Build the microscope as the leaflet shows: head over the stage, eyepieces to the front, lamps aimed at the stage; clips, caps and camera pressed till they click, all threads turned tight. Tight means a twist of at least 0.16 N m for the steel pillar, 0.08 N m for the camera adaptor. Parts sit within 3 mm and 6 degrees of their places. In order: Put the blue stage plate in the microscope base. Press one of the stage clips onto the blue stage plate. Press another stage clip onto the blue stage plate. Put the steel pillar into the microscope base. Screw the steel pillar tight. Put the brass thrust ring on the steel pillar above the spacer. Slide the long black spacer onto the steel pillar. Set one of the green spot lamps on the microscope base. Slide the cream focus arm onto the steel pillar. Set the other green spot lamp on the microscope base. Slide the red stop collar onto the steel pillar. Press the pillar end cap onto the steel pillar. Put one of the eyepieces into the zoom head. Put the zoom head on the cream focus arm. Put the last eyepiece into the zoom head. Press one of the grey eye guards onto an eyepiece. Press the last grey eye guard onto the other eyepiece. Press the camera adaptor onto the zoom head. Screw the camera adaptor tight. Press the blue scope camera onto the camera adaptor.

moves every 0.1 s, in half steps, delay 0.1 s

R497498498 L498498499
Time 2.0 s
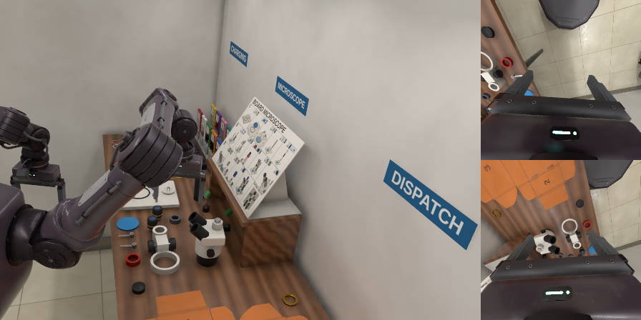C527 R478654490500600500400500502110e472583414 L380676501500600500400500502110e317574460

R499498497
R500500496500502500500 L497500498
R501500494502504501500
R505502492502504504500
R509504489504506505500
R510506487505508508500
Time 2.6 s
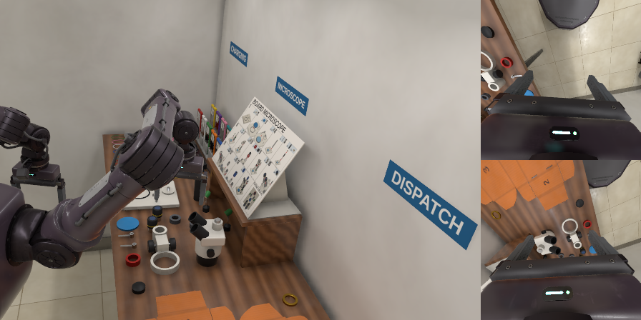C527 R479654489498600501400498504110e473584413 L380676501500600500400500502110e317574460

R510508485506510509500
R511510483505512510500
R511514483504512512500
R508520484506512513500
R505524484506512513500
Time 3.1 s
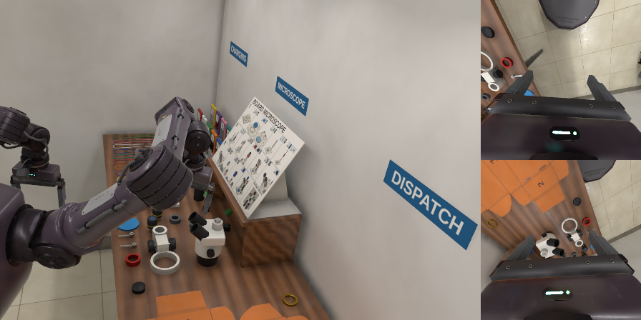C527 R483657486489599506402488514110e478590407 L380676501500600500400500502110e317574460

R504528486507512516500
R498532487504512519500e532550480
R492534490504512519500e533556485
R486536496504510519500e532560487
R478540501505506522500e530562493
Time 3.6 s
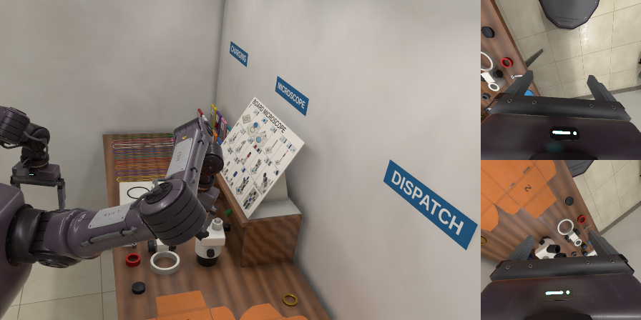C527 R484666483474596514407471524110e485603399 L380676501500600500400500502110e317574460

R471540505502504523500e530564497
R463540510502502523500e528564508
R456538515501500522500e528566515
R448536519500498519500e527564521
R441532522500494519500e524558526
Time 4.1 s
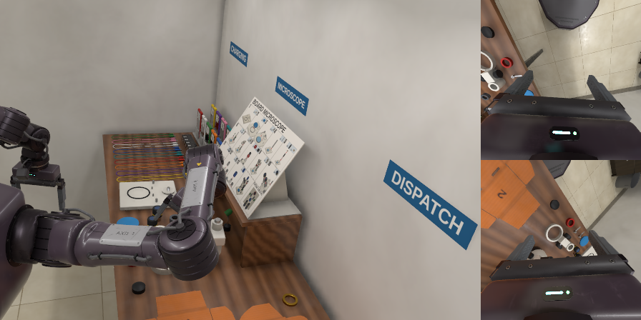C527 R475678485454587517417451527110e493621399 L380676501500600500400500502110e317574460

R436528524501492517500e519560538
R432522526499490513500e519552545
R430516525498486511500e517540553
R429514524497484508500e513534558
R428508521500484504500e510528560
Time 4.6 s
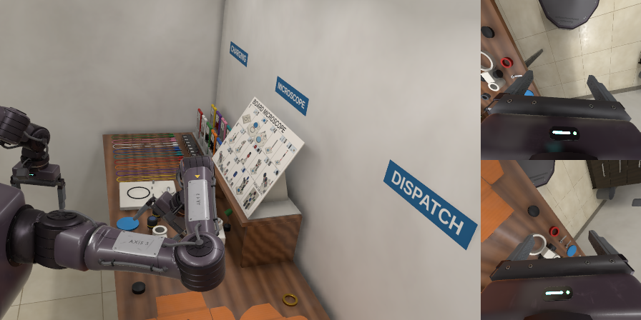C527 R458685493441580512423439520110e499636410 L380676501500600500400500502110e317574460

R432504519497484501500e509518562
R437502517498484496500e502504565
R442504511497484493500e500502561
R449498510499484490500e496494559
R457496509500484488500e495480558 Le506500506
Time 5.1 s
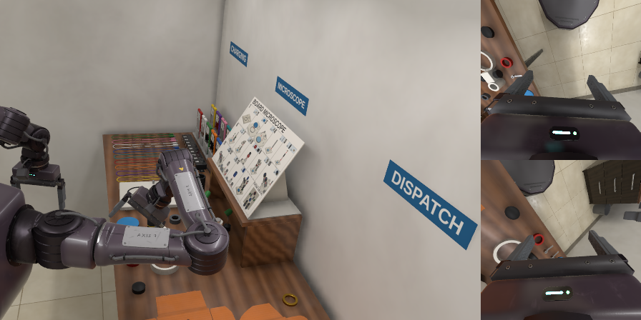C527 R440687498440580500420440509110e500640427 L380676501500600500400500502110e317574460

R465496507500486486500e493470550
R472494506501488479500e487460551
R482492506500490477500e489456545
R492492505500492477500e488458538
R501494503502494478500e485454528
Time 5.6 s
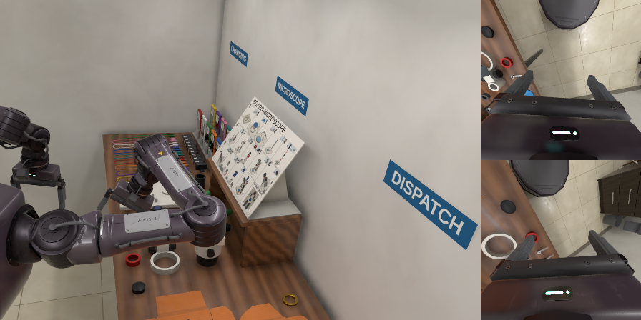C527 R432687501454589493411454499110e498632440 L380676501500600500400500502110e317574460

R508494503502498478500e486454519
R512490503502500478500e483450515
R515490502502500478500e483452513
R520488503504502479500e483456508
R521488504504502479500e483456504
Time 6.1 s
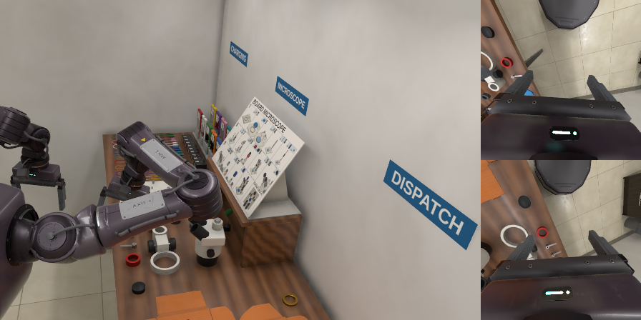C527 R435685502475597493403474496110e493619445 L380676501500600500400500502110e317574460

R522486502504502482500e483460501
R523486500503504483500e485466498
R523486500503506483500e487470499
R521488501504504486500e488472497
R516490501505504489500e489476495
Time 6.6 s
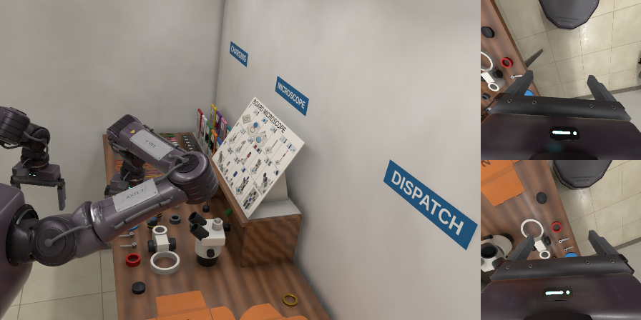C527 R442681503493600498400493500110e489607444 L380676501500600500400500502110e317574460

R513490498503504492500e489482498
R511492497501502494500e491486499
R506494499500502496500
R501496498
R499496497501500498500
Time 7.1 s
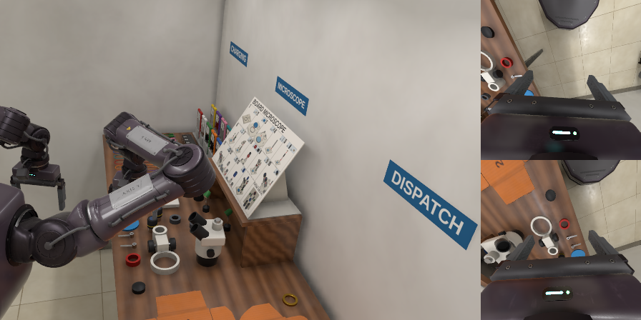C527 R446680504499600500400499502110e487604443 L380676501500600500400500502110e317574460

hold
hold
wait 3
R497498498
R495498497
hold
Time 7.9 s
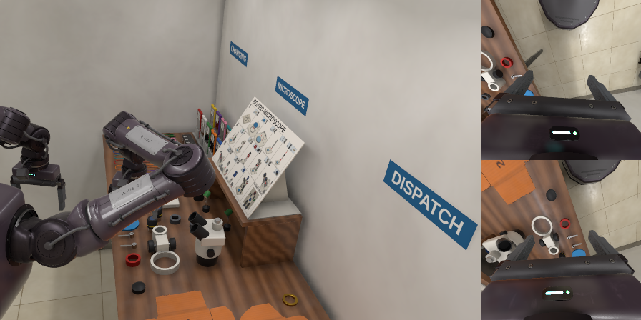C527 R446679504500600500400500502110e487604443 L380676501500600500400500502110e317574460

hold
hold
B501501499
B503503494
B506507486
B509512478
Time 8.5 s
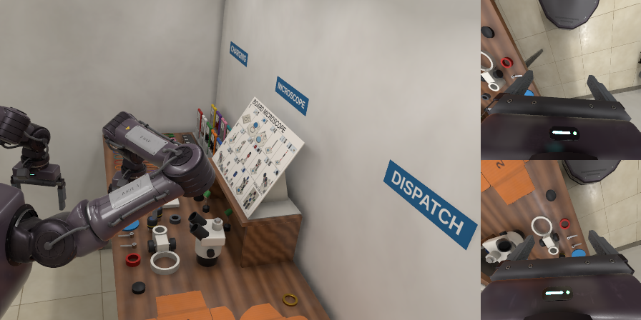C527 R446679503500600500400500504110e487604442 L381676501500600500400500503110e317574462

B513516470
B517519462
B520523455
B523526449
B526528443
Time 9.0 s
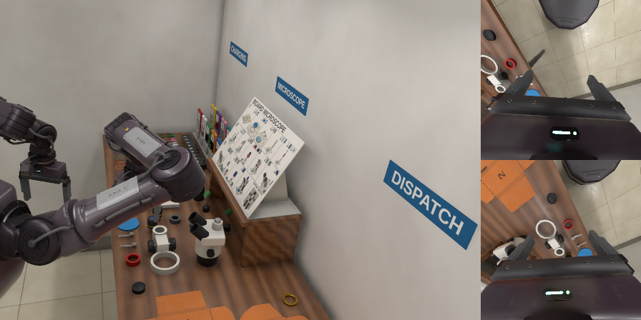C527 R448679501500600500401500516110e482604436 L383676507500600500401500515110e315574475

B529531438
B531534433
B533536429
B535537425
R498498499 B536538423
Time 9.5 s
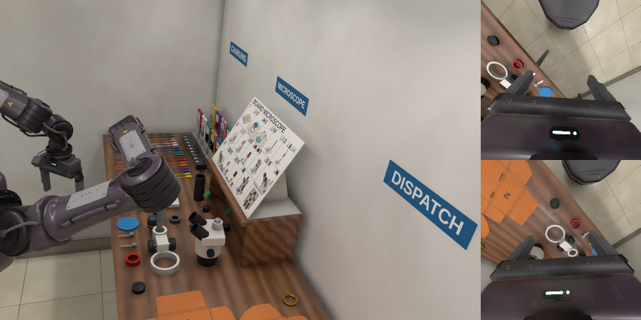C527 R453679496500600500409500542110e465604423 L392676520500600500409500542110e319574511

B537538421
B537539420
B537540419
B537539420
B536538422
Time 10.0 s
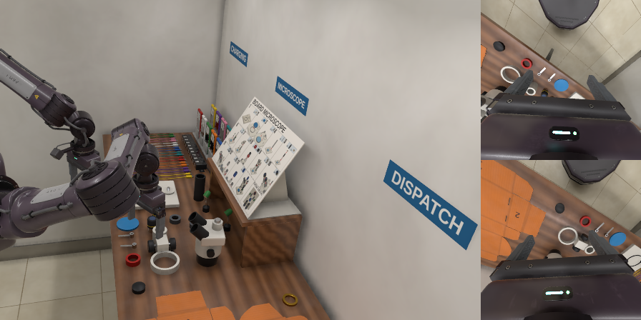C527 R457679488500600500427500568110e446604415 L406676530500600500427500568110e334574544

B535537425
B534536428
B532534431
B529532436
B526530441
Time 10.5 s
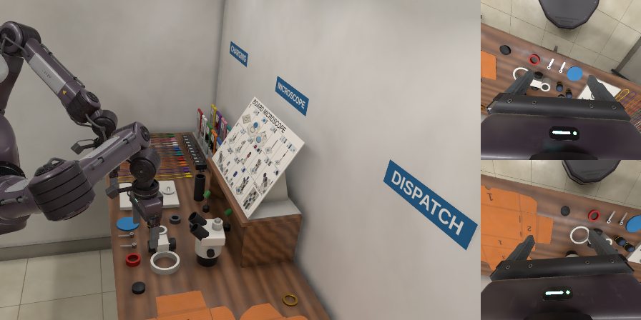C527 R458679482500600500447500585110e430604413 L419676535500600500447500585110e351574564

B524527447
L496498500 B521523453
B518520460
B514516468
B511513476
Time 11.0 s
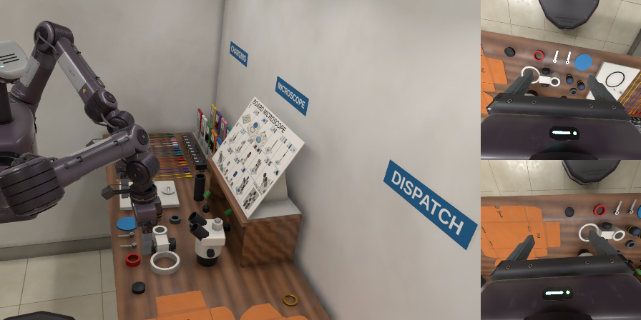C527 R457679476500600500466500594110e415604415 L431676536500600500465500594110e371574580

B507509483
B503505491
hold
hold
hold
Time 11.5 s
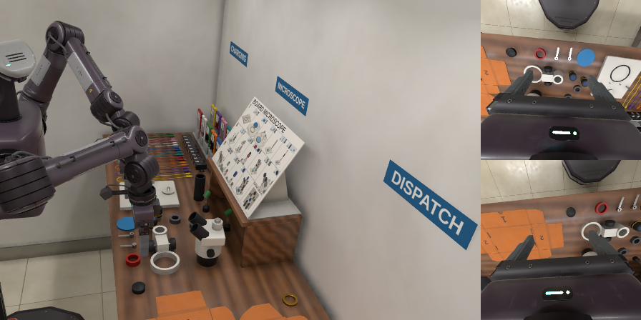C527 R457679475500600500470500595110e413604416 L433676536500600500470500595110e374574582

hold
hold
hold
hold
hold
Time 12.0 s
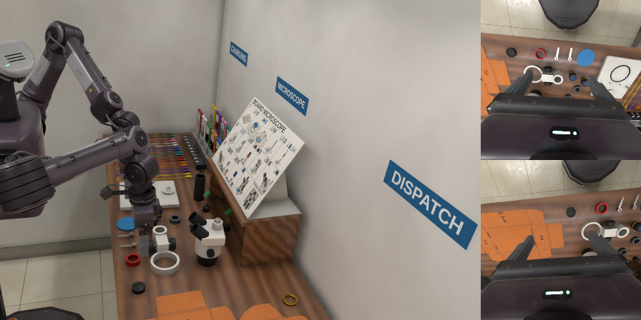C527 R457679475500600500470500595110e413604416 L433676536500600500469500595110e374574582

R488514516500478500460 L494520513500496500484
R479530534500452500460 L491542530500490500500
R474538545500432500460 L490562543500482500500
R475540548500418500460e521488527 L488574549498474499500
R474538545500412500460e520486529 L486578553498470499500
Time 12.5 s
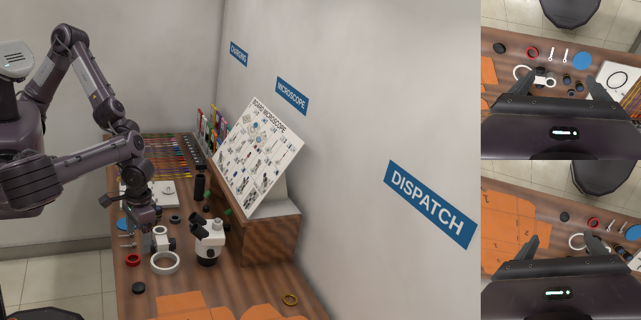C527 R453686483500600500434500575083e416603418 L431687543499600500460500591096e377576585

R473534540501412498460e527504524 L484578552501468498500
R475532536501410498462e529508521 L485578550501468498500
R479532534500410500500e527500529 L486580548500468500500e543544536
R481532535500410500500e531508529 L488576549500472500500e546562559
R479530537500412500500e530512528 L488570549500476500500e543572571
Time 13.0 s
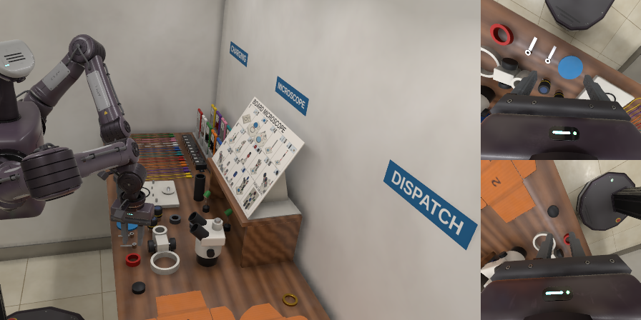C527 R447696493500600500400500498032e423602426 L428710556500600500434500575094e387585594

R478530536500412500500e530510531 L488556538500484500500e528564560
R477530533500410500500e532514532 L491538525501490498500e517548541
R479532534500410500500 L494516513e508526521
R481534535500410500500e533514542
R484538537502412501500e536522541
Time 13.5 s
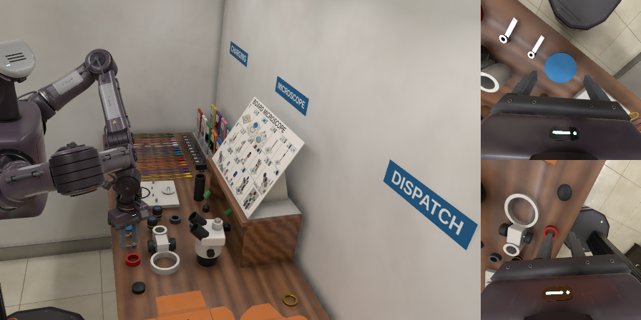C527 R441707504500600499444499417032e433606437 L426721564500600500426500567094e394599609

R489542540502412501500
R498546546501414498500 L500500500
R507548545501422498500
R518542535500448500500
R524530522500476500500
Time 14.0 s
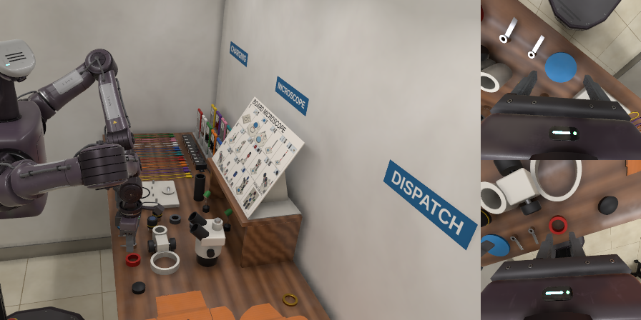C527 R441718514500600499510500401032e440610450 L426721564500600500426500567094e394599608

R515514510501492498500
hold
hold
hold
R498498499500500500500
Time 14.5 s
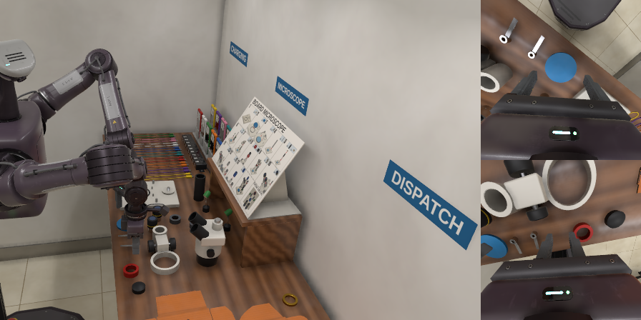C527 R444721516500600500516500401032e442612454 L426721564500600500426500567094e394599608

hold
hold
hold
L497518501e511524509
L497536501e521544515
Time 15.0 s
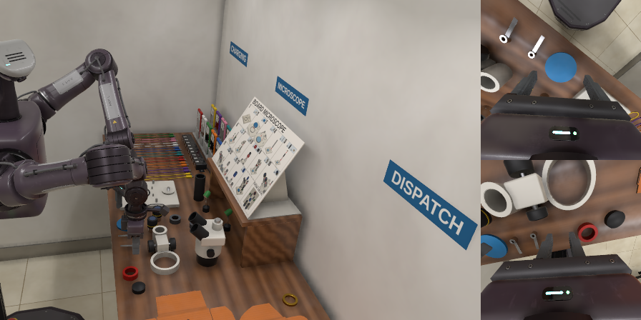C527 R444721516500600500517500401032e442612454 L426722564500600500426500567094e394599608

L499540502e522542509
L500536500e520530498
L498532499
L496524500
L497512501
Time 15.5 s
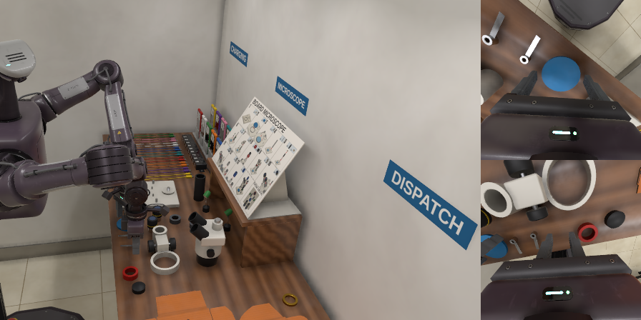C527 R444721516500600500517500401032e442612454 L426732564500600500426500567094e399608610

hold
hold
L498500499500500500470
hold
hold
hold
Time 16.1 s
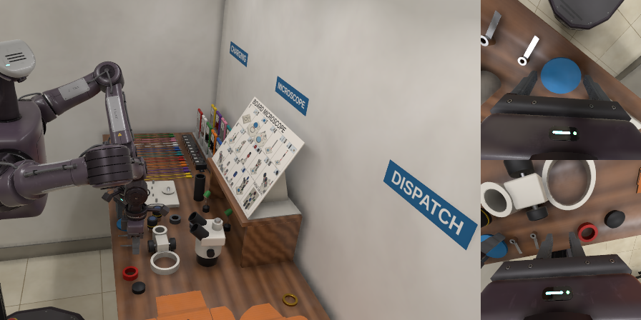C527 R444721516500600500516500401032e442612454 L426733564500600500426500567089e400610609

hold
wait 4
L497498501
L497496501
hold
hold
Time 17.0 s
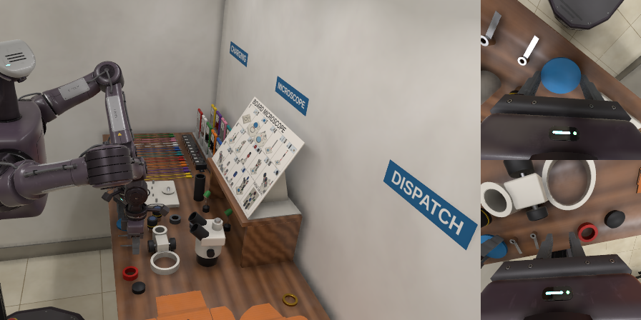C527 R444721516500600500517500401032e442612454 L426733564500600500426500567078e400609609

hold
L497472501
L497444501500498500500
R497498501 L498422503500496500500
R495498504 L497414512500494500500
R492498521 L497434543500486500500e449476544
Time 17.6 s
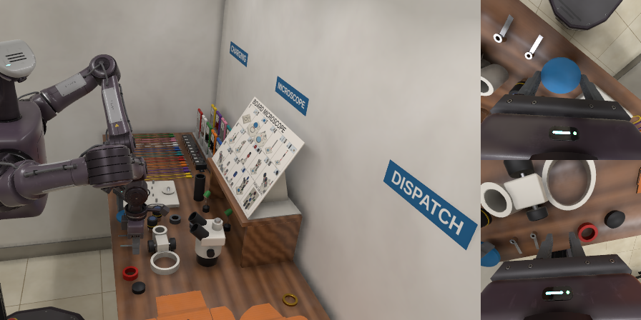C527 R444721516500600500517500401032e442612454 L426722565500600500425500566078e394603612

R486498541 L497464573500476500500e450508565
R482500559e507500556 L499490592499470502500e453540579
R479500567502500501500e506500563 L498508598499468502500e456562581
R481498557 L496516597500466500500e455564573
R486498538 L497518592503466499500e455554557
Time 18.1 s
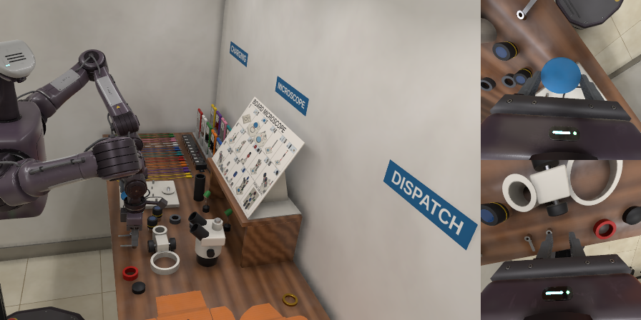C527 R441722528500600500517500401032e444612465 L426714584499600499412500547078e380607630

R490498515 L498518591503468499500e457550546
R496498502 L499516584502472501500e462540535
L498514567500480500500e470522521
L498510546500488500500
L500502523
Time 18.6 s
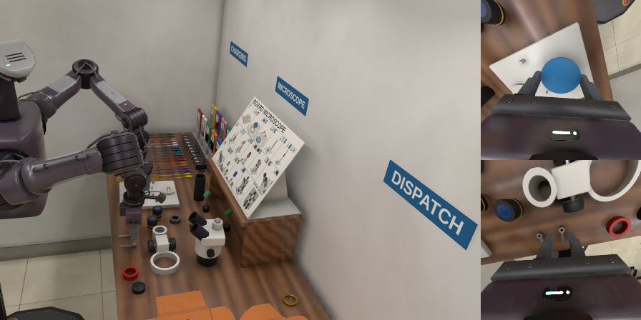C527 R439721534500600500517500401032e444612470 L426719610500600499402500520078e366619643

hold
hold
hold
hold
hold
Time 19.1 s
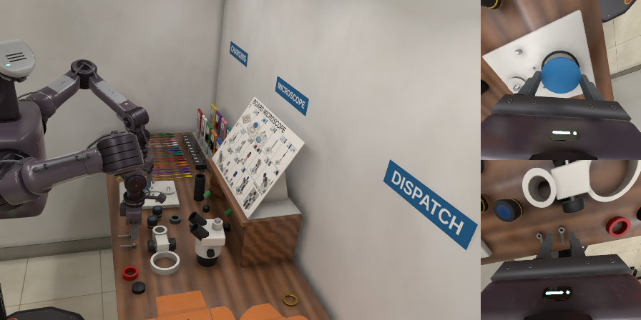C527 R439721534500600500517501401032e444612470 L426719612500600499402500519078e366619643

hold
hold
hold
R499500494 L499498494
R500500493
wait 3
L500512500503500499500
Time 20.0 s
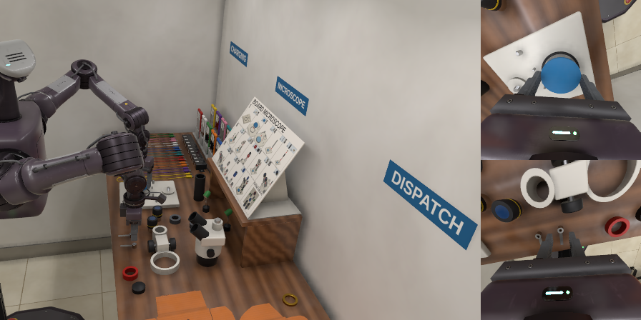C527 R439721533500600500517501401032e444612470 L426719611500600499402500520078e366619643

L500526500
L500530500
L498526499e512520500
L498518499501500498500e504522505
L498514499e506518501
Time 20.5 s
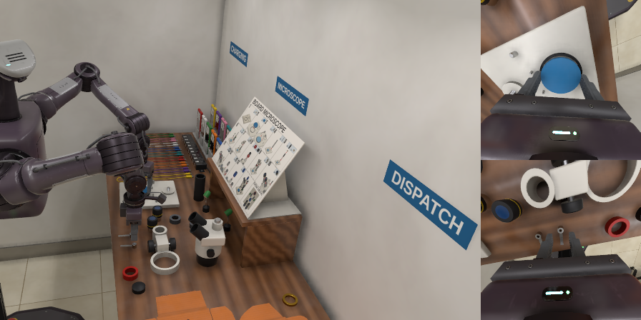C527 R439721533500600500517501401032e444612470 L426726611500600500402500520078e368624643

Le504512500
L499500497
hold
hold
L499500497500500500513
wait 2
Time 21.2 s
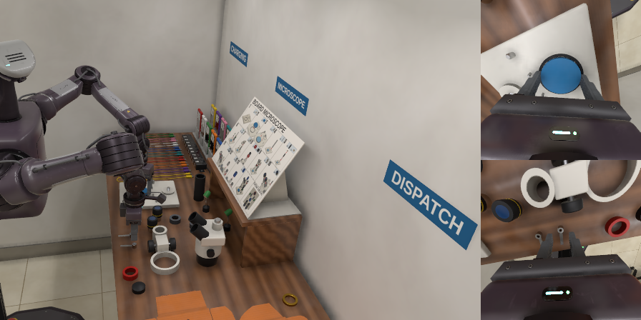C527 R439721533500600500517501401032e444612470 L426728612500600500402500520078e369625644

hold
hold
hold
hold
hold
R498516499
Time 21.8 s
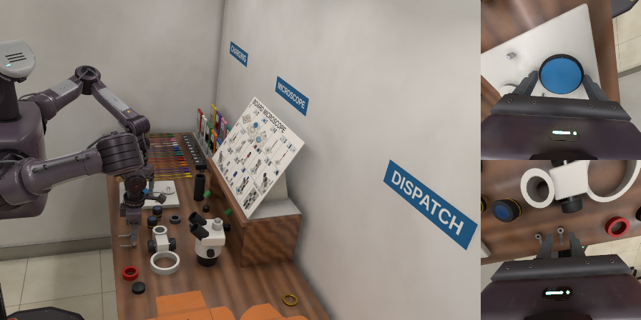C527 R439721533500600500517501401032e444612470 L427728611500600500402500520091e369625643

R498534499
R498538499499500497500
R498536499
R498532499
R498524499
